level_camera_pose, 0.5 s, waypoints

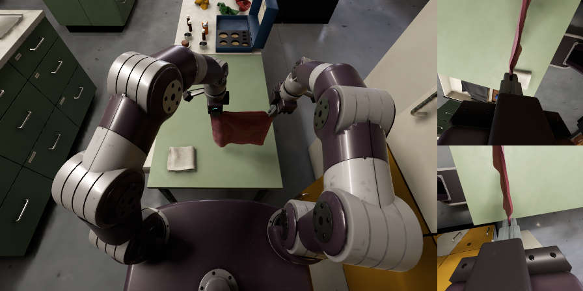R 204 581 476, -16 97 17, -6 -18 98, 5. L -11 581 476, 1 99 16, 1 16 -99, 5. Base. Head 0 60. Camera 1020, 0 87 50, 100 0 0
R551645369484597517494482598005 L497645369501599516501516401005 B500500500 E500500

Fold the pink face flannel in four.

R551645369484597517494482598007 L497645369501599516501516401000
